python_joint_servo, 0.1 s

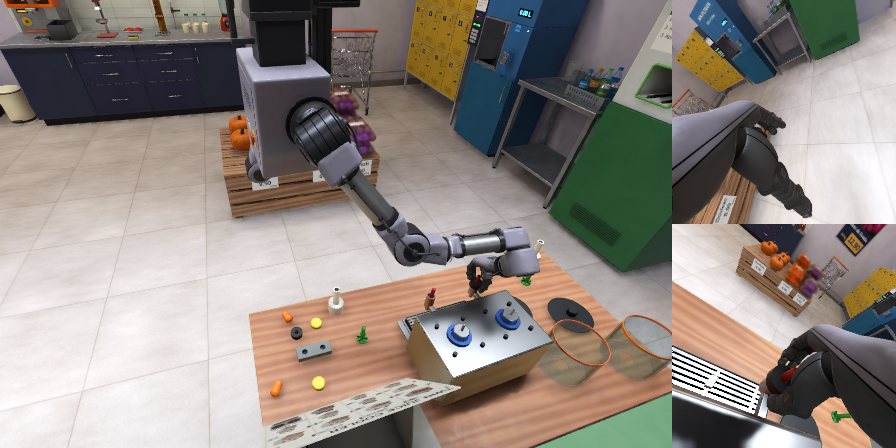R joints 31 21 60 54 -92 -90, 529 -355 198, 1 -1 -100, 15 99 -1, 43, tips 15 18 125, 23 75 126, 5 76 126, -11 40 66, -27 38 60. L joints -21 7 133 -14 -81 33, 340 340 292, 0 0 -100, -87 -50 0, 96, tips 15 12 123, 26 -105 124, 5 -106 125, -16 -106 122, -40 -102 103. Torso joints 607. Base. Camera -174 -871 1038, 28 72 -64, 94 -34 3
right.servo_j([0.537, 0.358, 1.045, 0.940, -1.611, -1.577])
right.gripper.move(0.043)
right.move_thumb(0.015, 0.018, 0.125)
right.move_index(0.023, 0.075, 0.126)
right.move_middle(0.005, 0.076, 0.126)
right.move_ring(-0.011, 0.040, 0.066)
right.move_little(-0.027, 0.038, 0.060)
left.servo_j([-0.363, 0.118, 2.319, -0.240, -1.406, 0.568])
left.gripper.move(0.096)
left.move_thumb(0.015, 0.012, 0.123)
left.move_index(0.026, -0.105, 0.124)
left.move_middle(0.005, -0.106, 0.125)
left.move_ring(-0.016, -0.106, 0.122)
left.move_little(-0.040, -0.102, 0.103)
torso.move(0.607)
base.move(0.000, 0.000, 0.000)

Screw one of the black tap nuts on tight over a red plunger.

right.servo_j([0.671, 0.326, 0.829, 0.871, -1.722, -1.840])
right.move_index(0.023, 0.076, 0.126)
right.move_little(-0.027, 0.038, 0.059)
left.servo_j([-0.365, 0.118, 2.321, -0.239, -1.406, 0.568])
